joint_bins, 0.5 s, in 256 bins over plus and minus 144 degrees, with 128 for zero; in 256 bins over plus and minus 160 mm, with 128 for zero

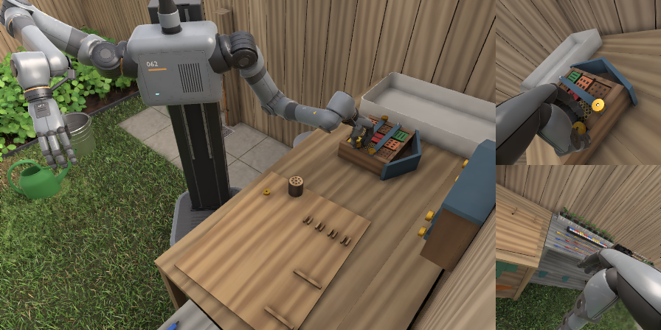R joints 51 126 -34 143 108 -46 28, 452 -260 353, 0 1 -100, 94 34 0, 96, tips 17 -13 122, 29 106 123, 6 107 125, -18 107 121. L joints -19 20 37 118 -9 -107 78, 214 631 101, 2 0 -100, 47 -88 1, 33, tips 17 -22 123, 26 -72 125, 6 -72 125, -13 -40 67. Torso joints 662. Base. Camera 1196 233 946, -73 -1 -68, 3 100 -5

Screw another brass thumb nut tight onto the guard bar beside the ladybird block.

128 128 128 128 128 128 128 255 128 128 128 128 128 128 128 128 128 128 128 128 128 128 128 128 128 128 128 71 128 125 127 128 132 128 128 131 128 128 128 128 128 128 128 128
